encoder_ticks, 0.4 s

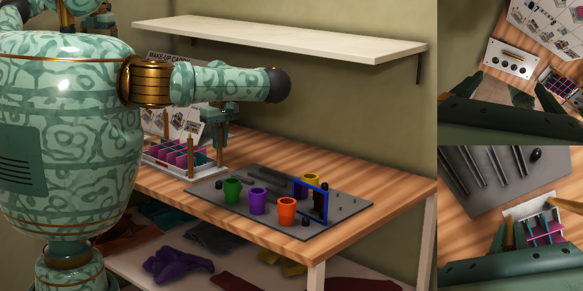R joints 89 43 -91 103 114 -102 -148, 478 -194 89, -1 0 -100, -87 48 0, 17. L joints 123 38 -104 66 151 -124 70, 575 313 320, 0 0 -100, 0 -100 0, 110. Torso joints 317. Base. Camera -1055 -1008 685, 83 45 -33, 47 -88 -1
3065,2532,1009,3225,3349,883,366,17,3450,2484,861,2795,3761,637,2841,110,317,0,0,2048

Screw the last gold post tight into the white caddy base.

3069,2534,1011,3227,3355,880,368,0,3450,2484,861,2796,3761,637,2841,110,317,0,0,2048
